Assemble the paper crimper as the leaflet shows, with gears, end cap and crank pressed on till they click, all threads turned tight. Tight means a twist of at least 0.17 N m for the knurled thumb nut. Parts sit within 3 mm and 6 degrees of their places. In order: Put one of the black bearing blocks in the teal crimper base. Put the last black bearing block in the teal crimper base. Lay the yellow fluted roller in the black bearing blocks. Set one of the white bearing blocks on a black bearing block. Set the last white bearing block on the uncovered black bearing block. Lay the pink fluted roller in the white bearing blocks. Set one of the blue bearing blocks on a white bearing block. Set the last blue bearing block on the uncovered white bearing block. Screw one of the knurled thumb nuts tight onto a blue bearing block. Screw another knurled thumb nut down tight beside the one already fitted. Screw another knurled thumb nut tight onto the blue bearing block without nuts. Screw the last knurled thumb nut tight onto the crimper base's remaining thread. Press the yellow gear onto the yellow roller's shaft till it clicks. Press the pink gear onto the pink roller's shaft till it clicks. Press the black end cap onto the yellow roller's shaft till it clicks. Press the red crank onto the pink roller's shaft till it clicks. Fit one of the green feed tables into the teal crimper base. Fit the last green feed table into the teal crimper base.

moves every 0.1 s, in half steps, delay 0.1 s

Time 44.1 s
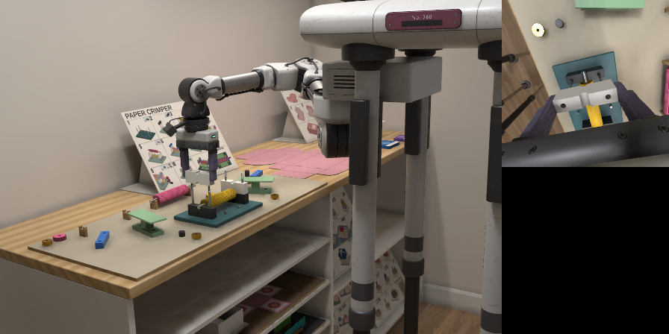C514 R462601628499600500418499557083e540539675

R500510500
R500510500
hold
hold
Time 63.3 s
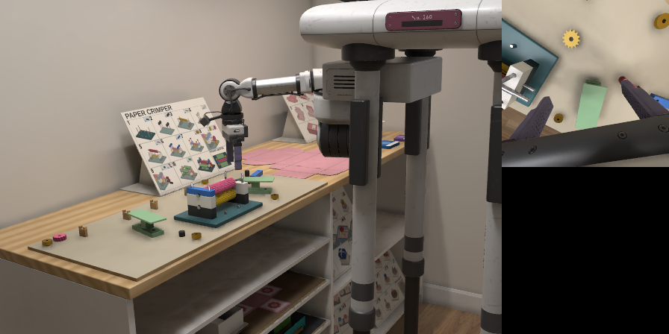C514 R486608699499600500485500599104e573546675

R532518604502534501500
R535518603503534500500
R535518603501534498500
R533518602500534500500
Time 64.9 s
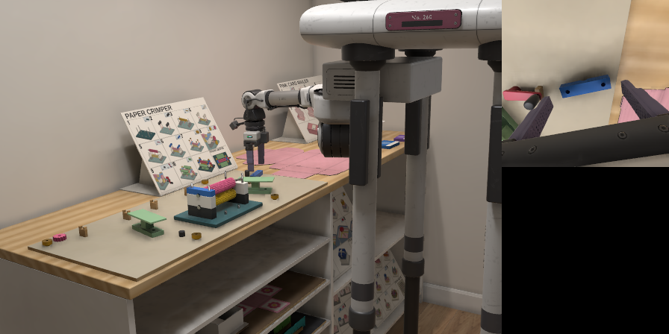C514 R500623741499600501532500595104e565558679

R498538499503500500460
R500522500503500500460
R502508501500500500460
R502502501
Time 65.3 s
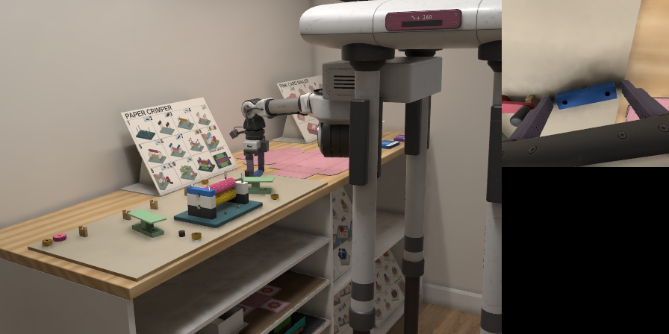C514 R500628741500600501532499595085e565560679

R500500500500500500460
R498500499500500500490
R500500500500500500490
R500500500500500500490
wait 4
R500474497
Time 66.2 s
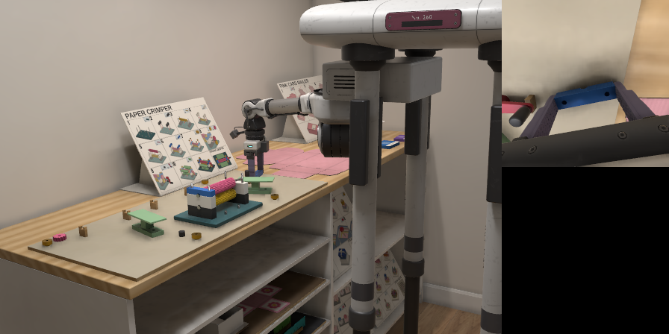C514 R500628741500600501532499595083e565560679

R499446494500498500500
R496424478500490500500
R492420460500482500500
R488430437500472500500
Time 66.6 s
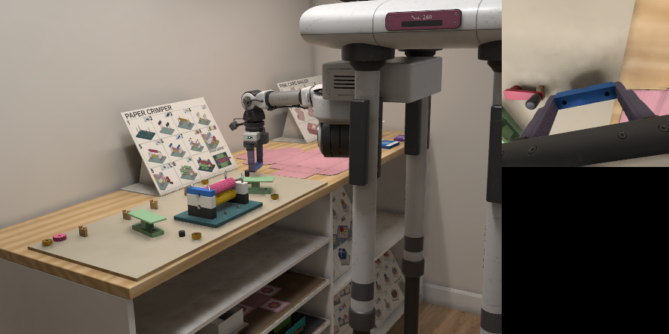C514 R500617738499600502527498596083e568553677

R485450418498462499500
R483468407498458499500
R481478403497456500500
R480482400497456500500
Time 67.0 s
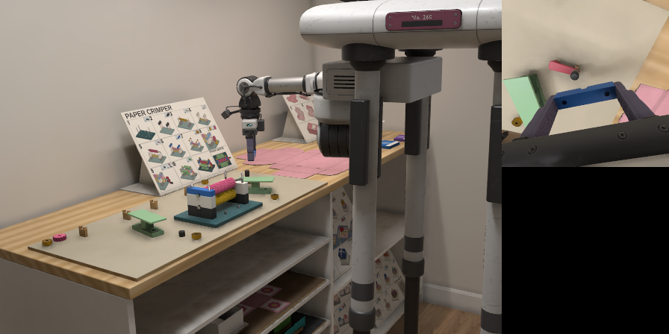C514 R496607720500600502500498600083e575546675

R480482400500454500500
R480484400500454500500
R480484400497456500500
R480484400497456500500
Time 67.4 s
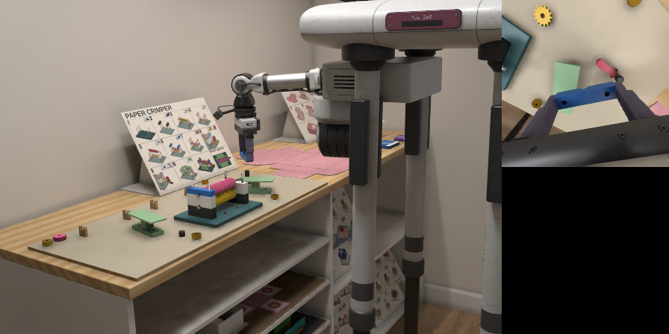C514 R492603699499600502467498594083e579543673

R480482400498454499500
R479482402500454500500
R480484400500456500500
R482484401498456499500
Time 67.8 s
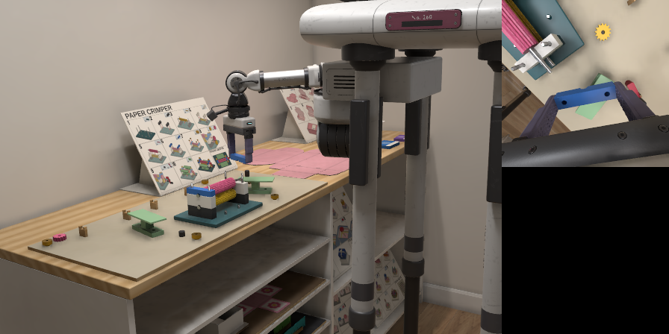C514 R487599675499600502434498575083e577541672

R482486408498458499500
R485504431497468500500
R493520458499480502500
R496518482
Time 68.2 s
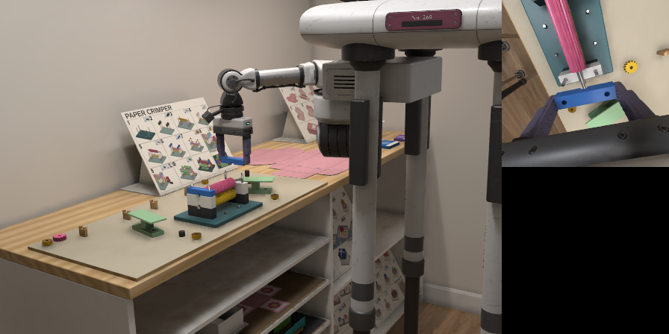C514 R484599660499600501419499559083e574541674

R499506494500498500500
hold
R500500500
hold
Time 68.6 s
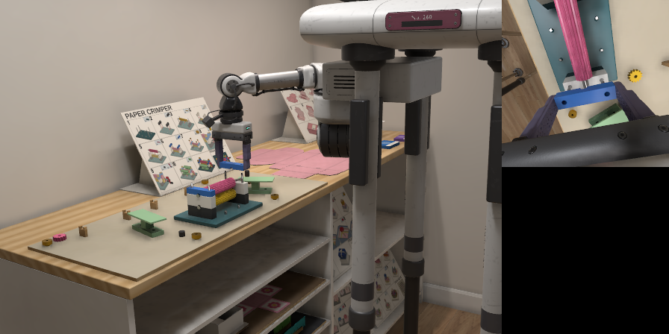C514 R484600659499600501418499557083e573541674

R499504502498500499500
R500506503
R502508501
R500508500
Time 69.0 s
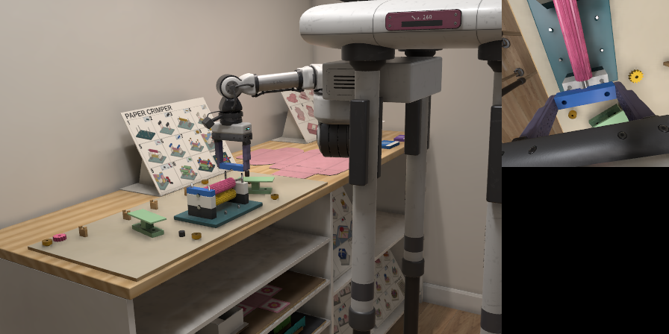C514 R484602659499600500418499557083e573542674

R500510500
R500510500
R500510500
R500510500
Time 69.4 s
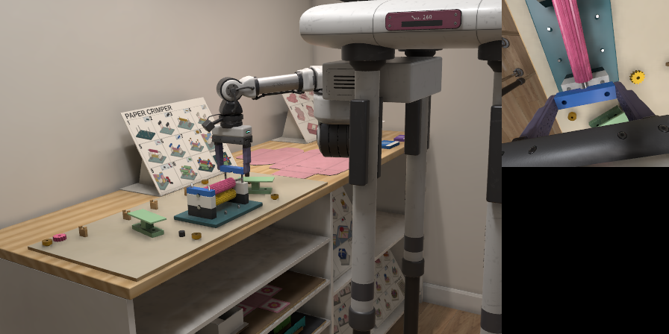C514 R484604659499600500418499557083e573543674

hold
hold
hold
R500512500
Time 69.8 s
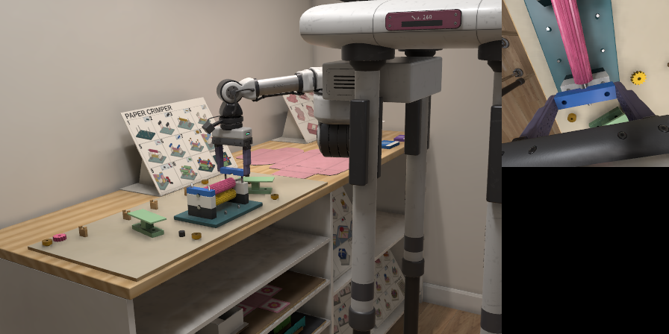C514 R484604659499600500418499557083e573543674

R501524498
R500524500
R500520500500500500517
R500512500
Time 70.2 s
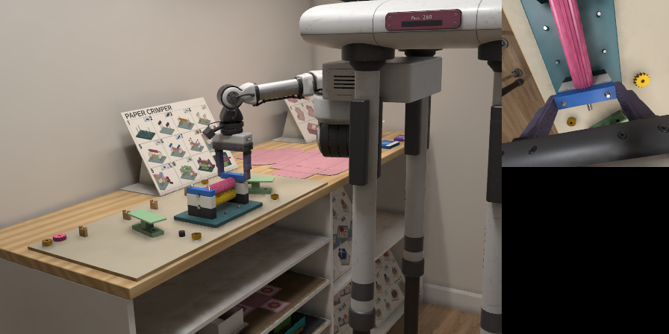C514 R484609659500600500418499557083e573546675

R500506500
hold
hold
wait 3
R500474500
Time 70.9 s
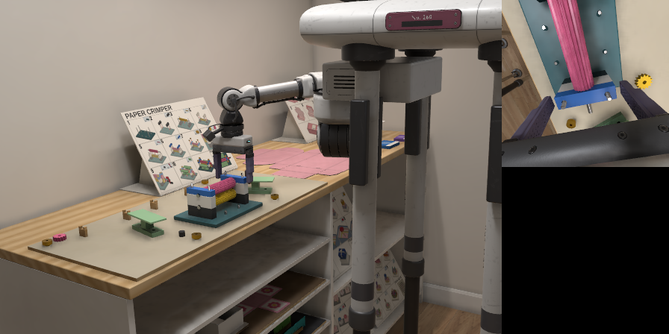C514 R484610659499600500418499557100e573546675

R505450503500494500500
R525446513500470500500
R547462524500444500460
R564494531500426500460
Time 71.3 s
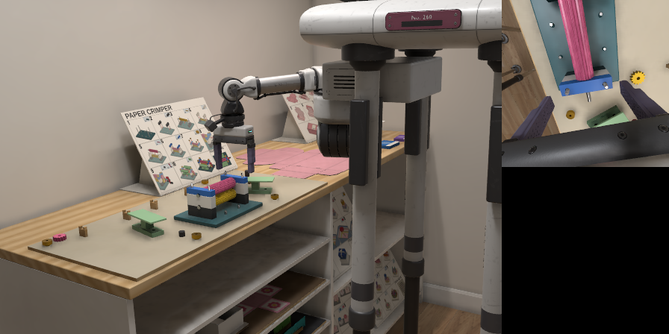C514 R489600662499600500407499538100e579544673

R571524535500416500460
R572538537500412500460
R573540535500414500463
R567550533500420500500
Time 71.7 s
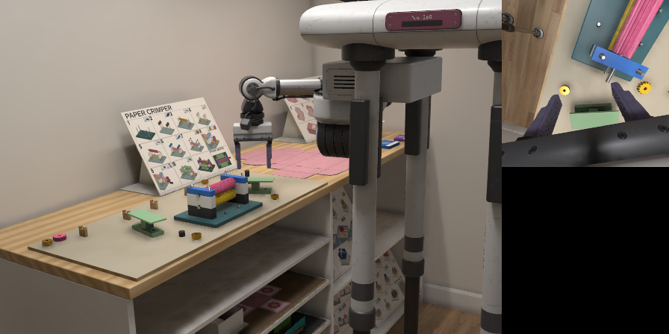C514 R503606669499600500401499484061e595556668

R556560528503432500500
R536558518501456498500
R517548507500480500500
R504528501500494500500
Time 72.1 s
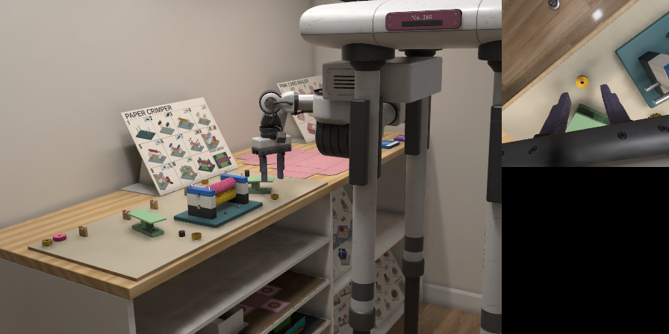C514 R513617674500600500417500445046e603564664

hold
hold
R500500500
R500504500
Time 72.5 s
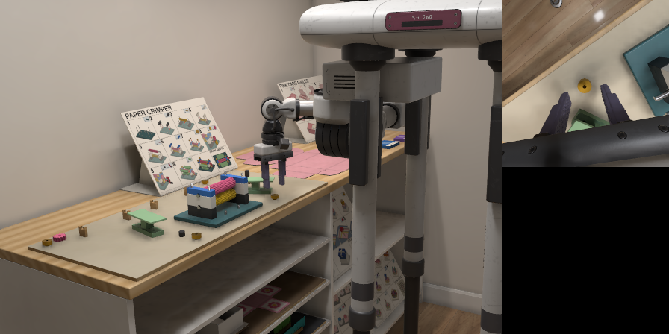C514 R513620674499600500417500444046e603565664

R502518501
R502534501501498498500
R502540501
R500536500500500500460
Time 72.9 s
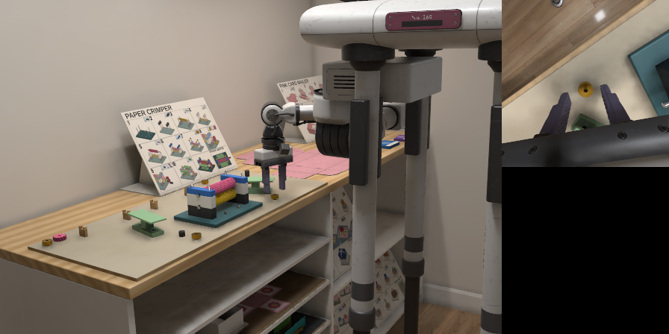C514 R514626674500600501418501443046e603567664

R500520500500500500460
R500508500500500500460
R500502500500500500460
hold
